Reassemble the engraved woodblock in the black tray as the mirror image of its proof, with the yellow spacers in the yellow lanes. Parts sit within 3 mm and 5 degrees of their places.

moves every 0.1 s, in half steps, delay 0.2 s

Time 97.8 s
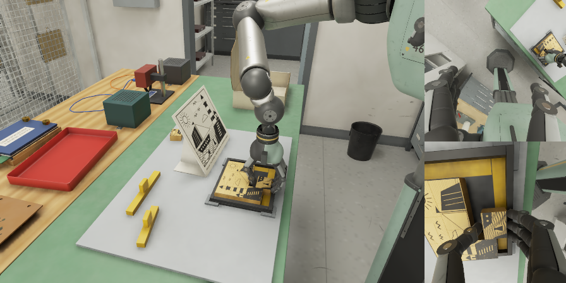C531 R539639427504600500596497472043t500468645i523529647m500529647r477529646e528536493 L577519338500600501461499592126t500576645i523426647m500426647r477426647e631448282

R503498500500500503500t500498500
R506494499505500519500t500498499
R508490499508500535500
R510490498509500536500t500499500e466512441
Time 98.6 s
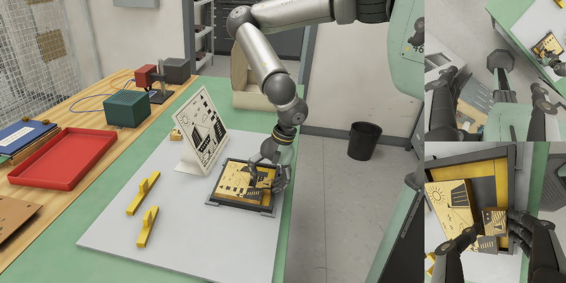C531 R539638427478597506593523473047t500466644i523530647m500531647r477531646e522538481 L577519338500600501461499592126t500576645i523426647m500426647r477426647e631448282

R478500508e498478509
R485500503
R492500501
hold
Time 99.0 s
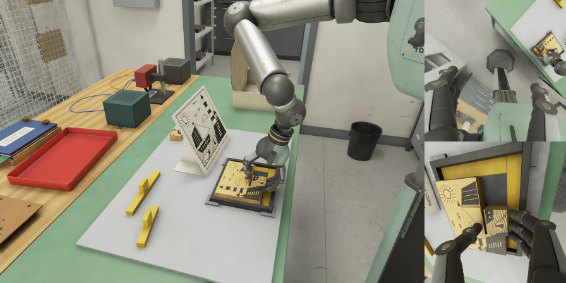C531 R534638428475597507593526473047t500467644i523532647m500532647r477532646e521535481 L577519338500600501461499592126t500576645i523426647m500426647r477426647e631448282

hold
Ri500499500m500499500
hold
R500498500i500498500r500499501
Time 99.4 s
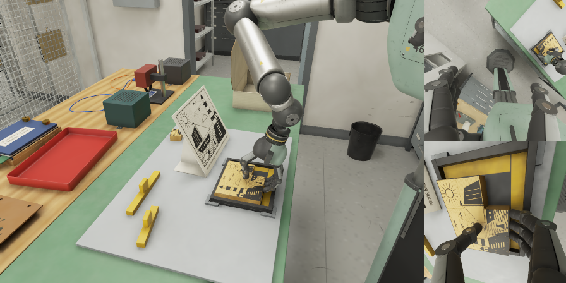C531 R533638428476597507593525473048t500467644i523533647m500533647r477532646e522534482 L577519338500600501461499592126t500576645i523426647m500426647r477426647e631448282

R501498498m500498500r500498501
R507494498500500500500
R514488496
R514476496m500499500
R508466499500500497500t500498501i500502500m500502500r500502500e492474494
R498468509498506493500t500497501i500504500m500503500r500504500e502464523
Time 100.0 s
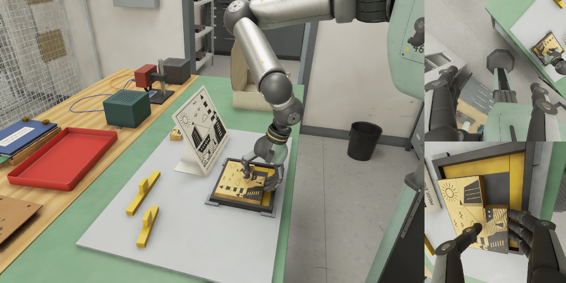C531 R534637428476597507593525473047t500467644i523531647m500531647r477531647e521534481 L577519338500600501461499592126t500576645i523426647m500426647r477426647e631448282

R486470517493516489500t500497500m500503500e522464555
R471460528490528487500t500498500
R460448539489538485500i500501500
R452442546489544485500m500501500
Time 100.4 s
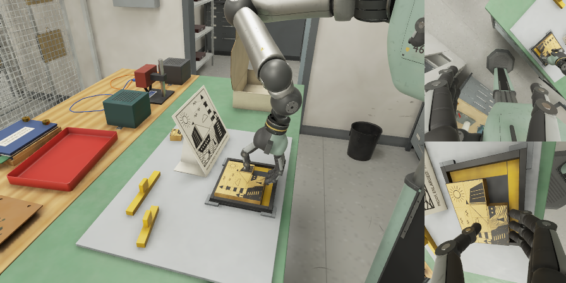C531 R533630429481598506592520467051t500465645i523534647m500533647r477534647e522527486 L577519338500600501461499592126t500576645i523426647m500426647r477426647e631448282

R452442546491548485500
R452442546493548484500
R450442545493548486500
R449442546496548492500
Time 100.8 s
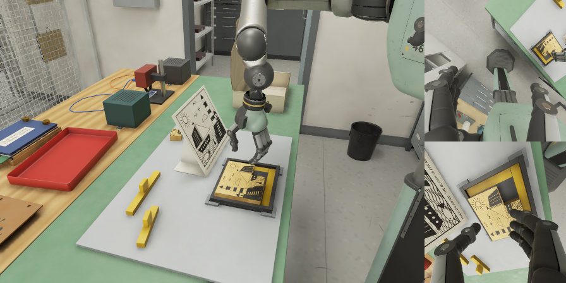C531 R523618439493600502578506438053t500464645i523535647m500534647r477534647e534519504 L577519339500600501461499592126t500576645i523426647m500426647r477426647e631448282

R451444547500548497500
R451446547500548500500
R448448548502548501500e514482509
R449450546502546501500e506468502 Le496498499
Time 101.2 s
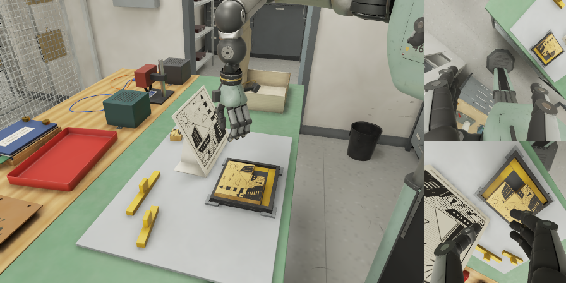C531 R512605449500600499550499413053t500464645i523535647m500535647r477534647e543515512 L577519338500600501461499592126t500576645i523426647m500426647r477426647e631448282

R450454545500542500500e503462500 Le496502499
R446458546500542500500e499466494
R441456550503544500500e495462493
R438460553503546500500e489462485
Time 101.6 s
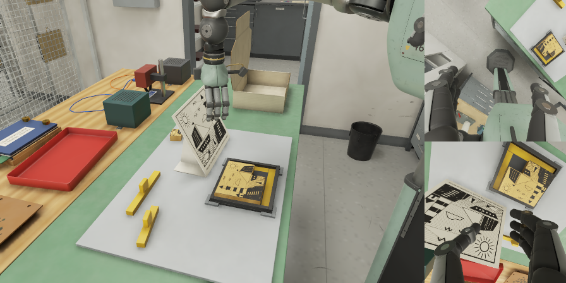C531 R500595459500600499517499401053t500464645i523535647m500535647r477534647e546510514 L577519338500600501461499592126t500576645i523426647m500426647r477426647e631448282

R436466556500548500500e487468484
R437476557500546500500
R436488559502546501500
R439504558502548501500
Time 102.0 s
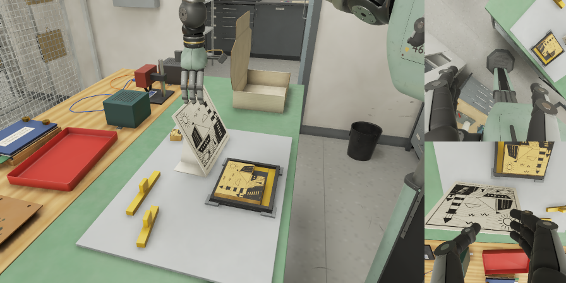C531 R487588470501600499486500401053t500464645i523535647m500535647r477534647e544502512 L577519338500600501461499592126t500576645i523426647m500426647r477426647e631448282

R446518556502550501500
R453534554502550501500
R462548552502550501500
R472560547500548503500
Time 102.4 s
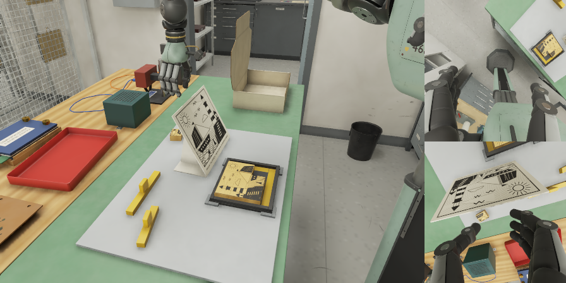C531 R471588485501600499447500415053t500464645i523535647m500535647r477534647e539501507 L577519338500600501461499592126t500576645i523426647m500426647r477426647e631448282

R481566542499548502500
R491572539500550500500
R495574535502548501500e485546493
R500576534500548503500
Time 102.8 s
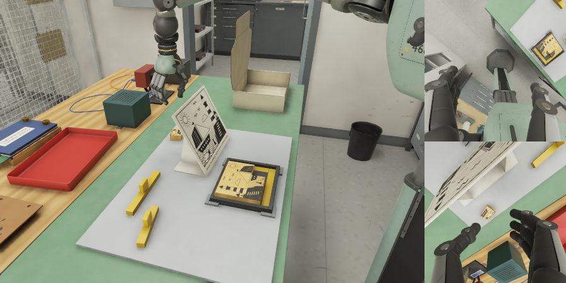C531 R464601496500600499419500441053t500464645i523535647m500535647r477534647e534506503 L577519338500600501461499592126t500576645i523426647m500426647r477426647e631448282

R505576532499550502500
R507574529500548500500
R510568526502546501500
R510554519500538503500
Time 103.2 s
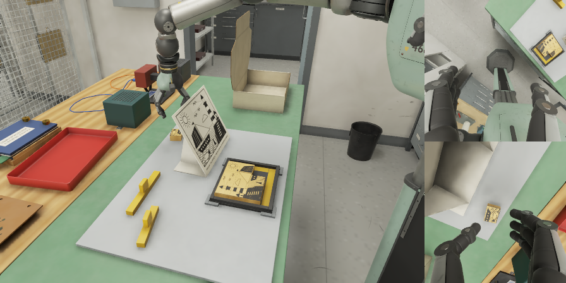C531 R463619503500600499403500476053t500464645i523535647m500535647r477534647e531516501 L577519338500600501461499592126t500576645i523426647m500426647r477426647e631448282

R508534512499524502500
R505514507500512500500
hold
R504498498
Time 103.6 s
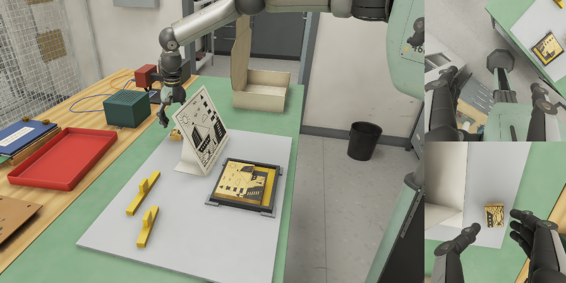C531 R464630508500600500400500502053t500464645i523535647m500535647r477534647e530523499 L577519338500600501461499592126t500576645i523426647m500426647r477426647e631448282

hold
hold
hold
R503496500
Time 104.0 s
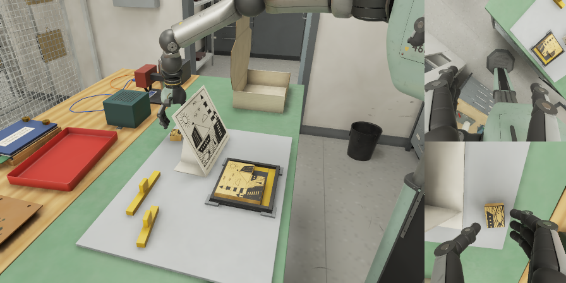C531 R465632508500600500400500506053t500464645i523535647m500535647r477534647e530523499 L577519338500600501461499592126t500576645i523426647m500426647r477426647e631448282

hold
R504496498
R504496498
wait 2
R504514498
R505532497
R505536497
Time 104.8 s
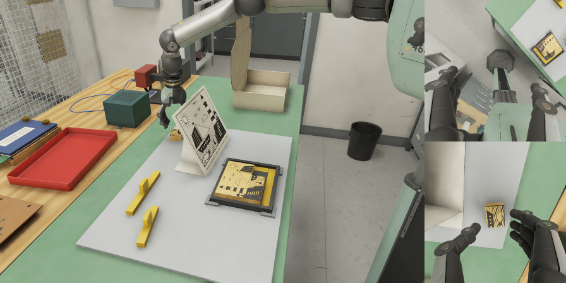C531 R465632509500600500400500505053t500464645i523535647m500535647r477534647e530523499 L577519338500600501461499592126t500576645i523426647m500426647r477426647e631448282

R503532497t500502500i500498500m500498500r500497500
R503522500500502503500t500505500i500495500m500495500r500494500
R504514498
R504504498500500500500t500505500i500495500m500495500r500494500
